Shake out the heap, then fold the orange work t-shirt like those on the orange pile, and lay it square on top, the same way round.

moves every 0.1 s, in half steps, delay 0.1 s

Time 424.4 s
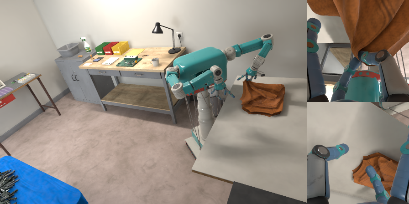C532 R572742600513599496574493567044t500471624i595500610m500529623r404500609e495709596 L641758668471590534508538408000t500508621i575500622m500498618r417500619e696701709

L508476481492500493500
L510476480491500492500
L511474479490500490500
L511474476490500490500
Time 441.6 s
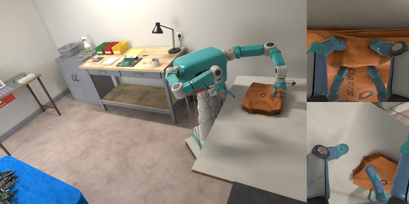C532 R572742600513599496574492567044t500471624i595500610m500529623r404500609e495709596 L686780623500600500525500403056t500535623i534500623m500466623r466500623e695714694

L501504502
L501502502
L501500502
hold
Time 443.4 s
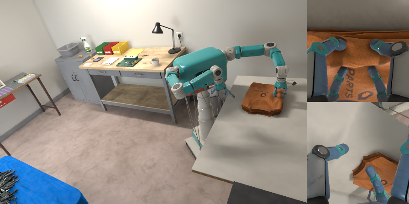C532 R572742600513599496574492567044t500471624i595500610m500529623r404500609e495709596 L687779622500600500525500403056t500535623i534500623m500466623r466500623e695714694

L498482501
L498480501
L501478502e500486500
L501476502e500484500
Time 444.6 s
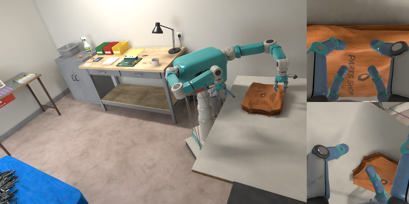C532 R572742600513599496574492567044t500471624i595500610m500529623r404500609e495709596 L687764622500600500525500403056t500535623i534500623m500466623r465500623e694707694

L500480500
hold
hold
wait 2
Le503522500
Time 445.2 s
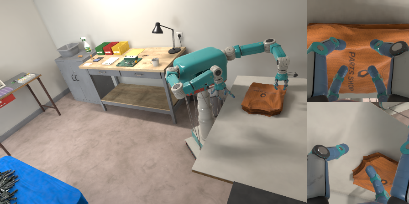C532 R572742600513599496574492567044t500471624i595500610m500529623r404500609e495709596 L687762622500600500525500403056t500535623i534500623m500466623r465500623e694706694

Re500502500 Le503538500
L501498504e501540502
Le500540500
L500496503501500502500e498542494
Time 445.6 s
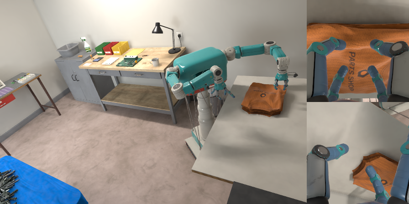C532 R572742600513599496574492567044t500471624i595500610m500529623r404500609e495709596 L687762622500600500525500403056t500535623i534500623m500466623r465500623e695715694

Le496544495
Le495546494
L501498502e494542492
L501498504e492548496
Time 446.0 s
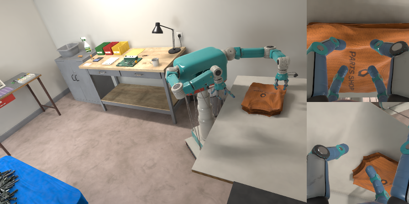C532 R572742600513599496574492567044t500471624i595500610m500529623r404500609e495709596 L687762622500600500525500403056t500535623i534500623m500466623r465500623e694724693

L512498529e499536518
L526502559e510514555
L531504572
L527506567
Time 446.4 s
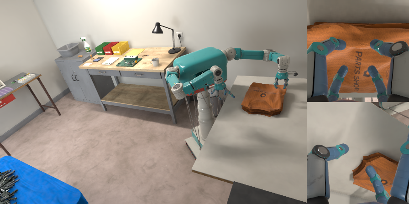C532 R572742600513599496574492567044t500471624i595500610m500529623r404500609e495709596 L691763630500600500525500403056t500535623i534500623m500466623r465500623e695728702

L524510557
L523514548500498500500
L519516541
L516518533
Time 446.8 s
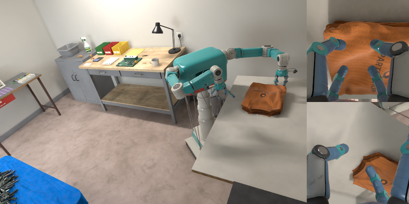C532 R572742600513599496574492567044t500471624i595500610m500529623r404500609e495709596 L696766642500600500526500403056t500535623i534500623m500466623r465500623e697725714

L511524524
L509532518
L504534512
L501530504
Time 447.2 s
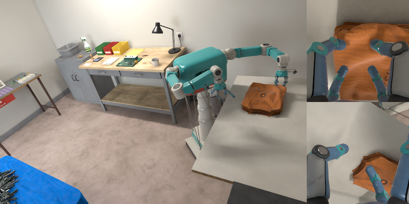C532 R572742600513599496574492567044t500471624i595500610m500529623r404500609e495709596 L699772646500600500526500403056t500535623i534500623m500466623r465500623e696726719

L498526501
L500526500499500498500
L500524503
L500520503
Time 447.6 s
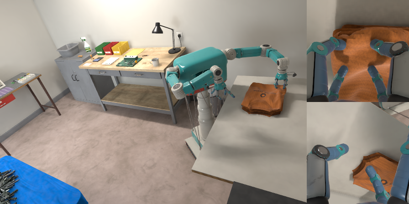C532 R572742600513599496574492567044t500471624i595500610m500529623r404500609e495709596 L699778646500600500525500403056t500535623i534500623m500466623r465500623e696728719

L500514503
L498508501
hold
L500500500
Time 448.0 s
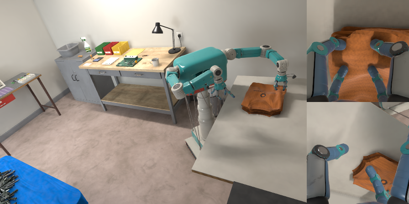C532 R572742600513599496574492567044t500471624i595500610m500529623r404500609e495709596 L699782647500600500525500403056t500535623i534500623m500466623r465500623e696729720

hold
hold
L500488503
L500478503
L498466501
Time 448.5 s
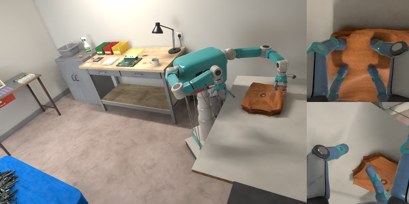C532 R572742600513599496574493567044t500471624i595500610m500529623r404500609e495709596 L699781647500600500525500403056t500535623i534500623m500466623r465500623e696728720

L498458501
L497454502
L492456506
L486460508
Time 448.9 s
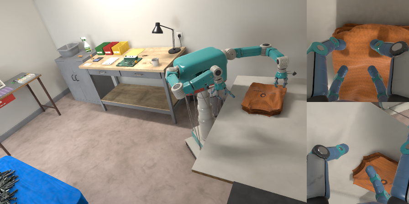C532 R572742600513599496574493567044t500471624i595500610m500529623r404500609e495709596 L698772647500600500525500403056t500535623i534500623m500466623r466500623e697724720

L481466512
L472476519
L463486527
L450492534
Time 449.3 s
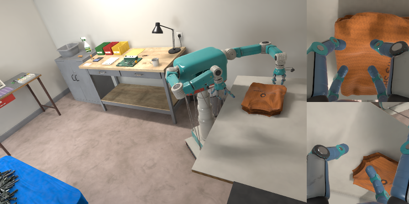C532 R572742600513599496574492567044t500471624i595500610m500529623r404500609e495709596 L694767649500600500526500403056t500535623i534500623m500466623r465500623e697720722

L441494541
L431494549
L428494554e492472542
L428494554
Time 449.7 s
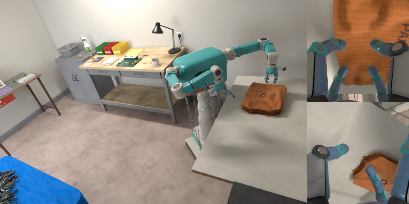C532 R572742600513599496574492567044t500471624i595500610m500529623r404500609e495709596 L682766658500600500526500403056t500535623i534500623m500466623r466500623e696714730

L430496553
L436496548
L445496540
L456498532e496498511
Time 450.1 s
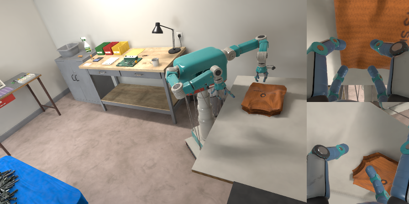C532 R572742600513599496574492567044t500471624i595500610m500529623r404500609e495709596 L666766670500600500525499403056t500535623i534500623m500466623r465500623e694712738

L466502524e497494505
L480500513e498496501
L494498505
hold
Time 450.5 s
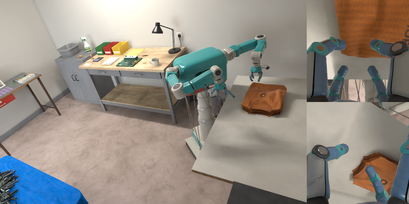C532 R572742600513599496574493567044t500471624i595500610m500529623r404500609e495709596 L660766674500600500525500403056t500535623i534500623m500466623r466500623e694712739

hold
L501514502
L503530500
L503534500
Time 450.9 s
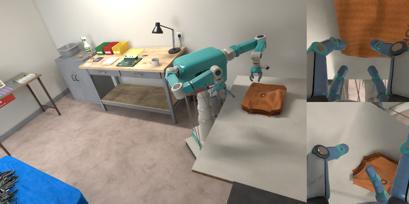C532 R572742600513599496574493567044t500471624i595500610m500529623r404500609e495709596 L660769674500600500525500403056t500535623i534500623m500466623r466500623e694712739

L503530500
L500526500
L498524501
L498522501
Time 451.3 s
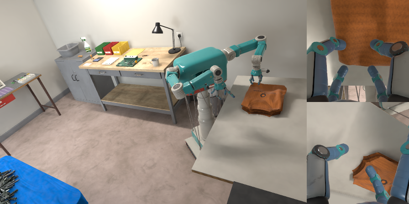C532 R572742600513599496574493567044t500471624i595500610m500529623r404500609e495709596 L660775674500600500525500403056t500535623i534500623m500466623r466500623e694714738

L501522502
L501518502
L498516501
L498512501
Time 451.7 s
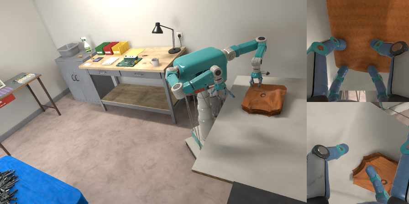C532 R572742600513599496574493567044t500471624i595500610m500529623r404500609e495709596 L660780674500600500525500403056t500535623i534500623m500466623r466500623e694717738

L500506500
hold
hold
hold
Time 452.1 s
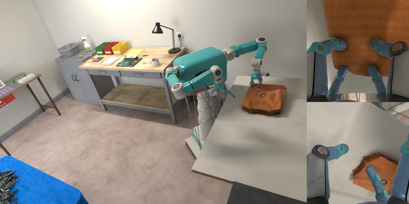C532 R572742600513599496574493567044t500471624i595500610m500529623r404500609e495709596 L660782674500600500525500403056t500535623i534500623m500466623r465500623e694717738

hold
L498488501
L498474501
L500464500
L499460498
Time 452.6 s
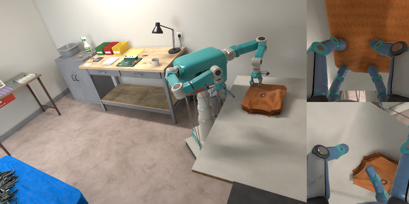C532 R572742600513599496574493567044t500471624i595500610m500529623r404500609e495709596 L660778674500600500525500403056t500535623i534500623m500466623r465500623e694714738

L495460494
L491464489
L487472480
L482478471
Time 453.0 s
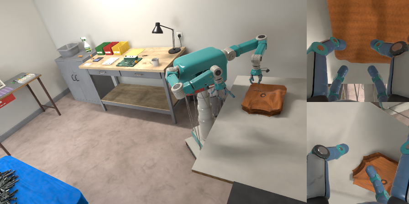C532 R572742600513599496574493567044t500471624i595500610m500529623r404500609e495709596 L658770671500600500525500403056t500535623i534500623m500466623r465500623e695710734

L478486462
L469496453
L461500444
L459500438
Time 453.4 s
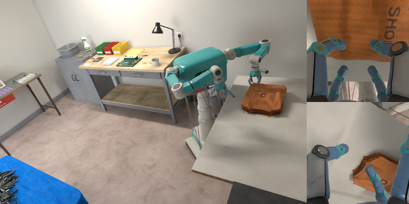C532 R572742600513599496574493567044t500471624i595500610m500529623r404500609e495709596 L652769661500600500526500403056t500535623i534500623m500466623r465500623e697722718

L461502444500500500500
L468504456
L479514470e494510459
L489526483
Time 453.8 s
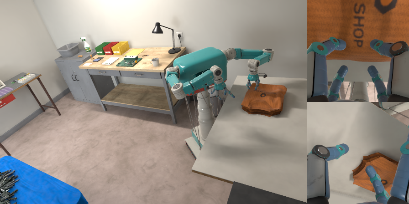C532 R572742600513599496574493567044t500471624i595500610m500529623r404500609e495709596 L646771651500600500526500403056t500535623i534500623m500466623r465500623e695731703

L495528494
L498528501
L501524502
L500522503
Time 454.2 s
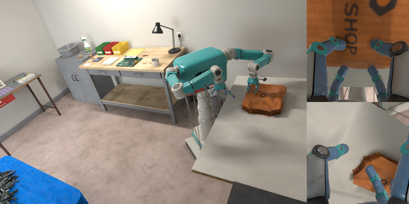C532 R572742600513599496574493567044t500471624i595500610m500529623r404500609e495709596 L645777650500600500526500403056t500535623i534500623m500466623r465500623e694733702

L498520501
L500518500
L501512502
L501508502
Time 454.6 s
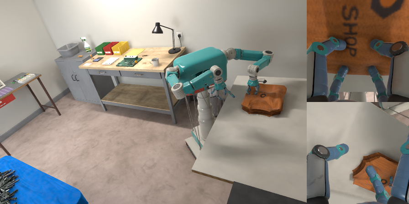C532 R572742600513599496574492567044t500471624i595500610m500529623r404500609e495709596 L645782650500600500525500403056t500535623i534500623m500466623r466500623e694736703

hold
Li501500501
Lr500500501
hold
L498490501
L498480501i502500500
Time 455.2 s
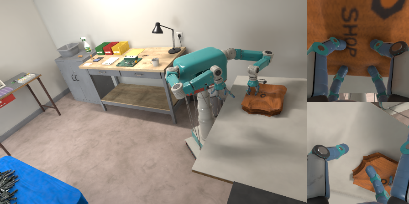C532 R572742600513599496574492567044t500471624i595500610m500529623r404500609e495709596 L645782650500600500525500403055t500534623i534500623m500466623r466500623e694735703

L501468502
L501460502i501500500
L500456500
L500454500i499500500
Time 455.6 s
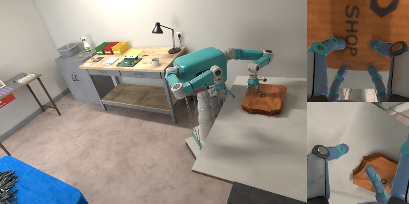C532 R572742600513599496574493567044t500471624i595500610m500529623r404500609e495709596 L645775650500600500526500403056t500535623i535500623m500466623r466500624e694732702

L503452500
L503450500
L503444498e505454491
L503444498501502502500e506446495
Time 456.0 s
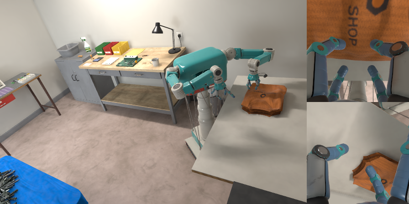C532 R572742600513599496574493567044t500471624i595500610m500529623r404500609e495709596 L646765649500600500526500403056t500535623i534500623m500466623r466500624e695725701

L503464500
L501486502500500500500
hold
hold
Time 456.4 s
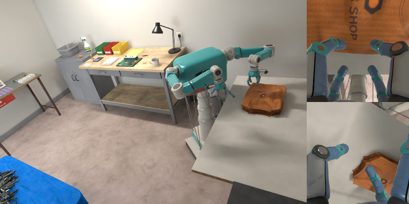C532 R572742600513599496574493567044t500471624i595500610m500529623r404500609e495709596 L646759649500600500525500403056t500535623i534500623m500466623r466500624e696721700

Rt500497500m500504500 L499494496497500500500t500504500i504500500m500496500r496500500
Rt500488500m500512500 L501486492494500499500t500512500i512500500m500488500r488500500
Rt500480500m500520500 L502476483492500496500t500520500i520500500m500480500r480500500
Rt500476500m500525500 L502468473489500496500t500524500i525500500m500475500r475500500
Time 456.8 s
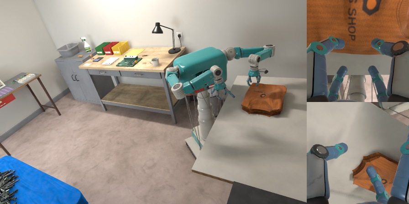C532 R572742600513599496574493567059t500464624i595500610m500535624r404500609e495709596 L647758647501600497525497403070t500542624i541500624m500459623r459500624e696720699

Rt500474499m500527499 L503460462485500494500t500526499i527500499m500473499r473500499
Rt500475499m500526499 L504454456481500492500t500517500i520500499m500480499r480500499e498464481
L506446452478500492500t500508500
L508442448477500493500t500503500
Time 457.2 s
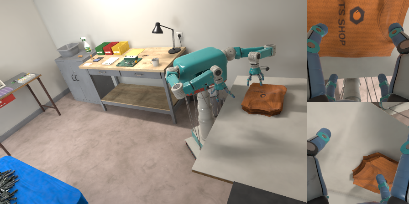C532 R572742600513599496574493567124t500431623i595500610m500568624r404500609e495709596 L648749638506599485525484404126t500571623i571500623m500429623r429500624e695714695

L506442447477500493500
L506442447477500493500
Rt500501500 L505444448478500492500
L504450453478500492500
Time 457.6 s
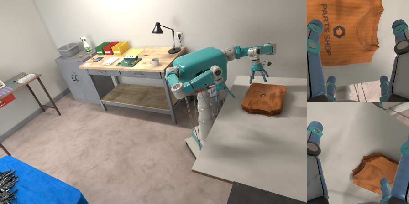C532 R572742600513599496574493567126t500427623i595500610m500573623r404500609e495709596 L649738628510595471524469408126t500573623i573500623m500427623r427500623e694712690

L505456461482500494500
L504464469486500495500
L501474479489500496500
L501484489
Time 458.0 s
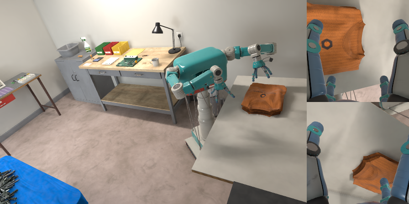C532 R572742600513599496574493567126t500428623i595500610m500573623r404500609e495709596 L650728617515589458522455413126t500573623i573500623m500427623r427500623e692709685

L500492497496500498500
L500496500
hold
hold
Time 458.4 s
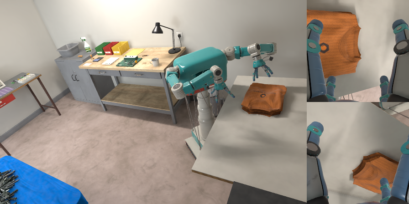C532 R572742600513599496574493567126t500428623i595500610m500573623r404500609e495709596 L650727616516588455521453414126t500573623i573500623m500427623r427500623e691709684

hold
hold
hold
hold
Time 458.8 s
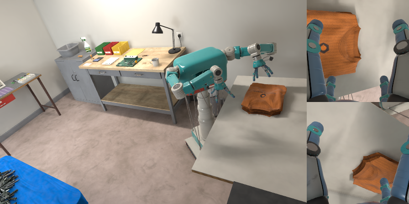C532 R572742600513599496574492567126t500428623i595500610m500573623r404500609e495709596 L650727616516588455521453414126t500573623i573500623m500427623r427500623e691709685

hold
hold
hold
